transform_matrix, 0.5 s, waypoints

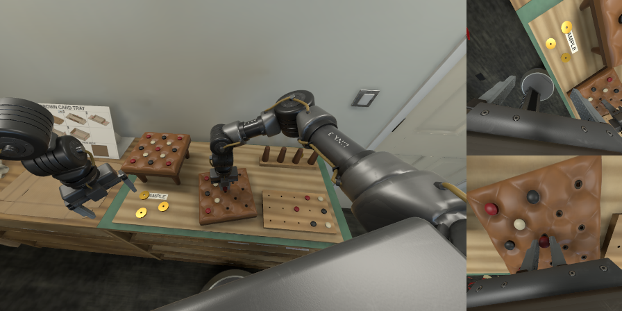R 499 -88 99, 0 0 -100, -15 -99 0, 22. L 440 271 284, 0 0 -100, 48 -88 0, 110. Base. Head -16 49. Camera 125 -21 746, 63 -18 -75, -27 -96 0
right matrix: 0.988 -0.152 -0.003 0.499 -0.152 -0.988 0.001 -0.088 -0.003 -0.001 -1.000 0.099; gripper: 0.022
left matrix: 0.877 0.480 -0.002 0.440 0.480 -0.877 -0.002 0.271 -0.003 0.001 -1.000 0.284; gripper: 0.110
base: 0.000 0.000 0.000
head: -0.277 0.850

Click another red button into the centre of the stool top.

right matrix: 0.988 -0.152 -0.002 0.499 -0.152 -0.988 0.001 -0.088 -0.002 -0.001 -1.000 0.087; gripper: 0.000
